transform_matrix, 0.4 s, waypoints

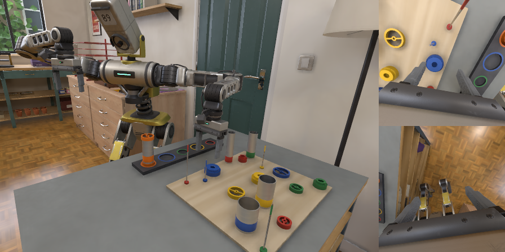R 312 -139 264, 0 0 -100, 0 -100 0, 110. L 353 487 95, 6 -4 -100, -43 -90 1, 75. Base. Camera 1043 619 427, -91 -27 -32, -30 95 4
right matrix: 1.000 -0.001 0.001 0.312 -0.001 -1.000 0.002 -0.139 0.001 -0.002 -1.000 0.264; gripper: 0.110
left matrix: 0.900 -0.431 0.063 0.353 -0.429 -0.902 -0.038 0.487 0.073 0.007 -0.997 0.095; gripper: 0.075
base: 0.000 0.000 0.000

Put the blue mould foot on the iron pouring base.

right matrix: 1.000 -0.001 0.000 0.312 -0.001 -1.000 0.002 -0.139 0.000 -0.002 -1.000 0.264
left matrix: 0.923 -0.386 0.006 0.349 -0.386 -0.923 -0.003 0.510 0.006 0.000 -1.000 0.063
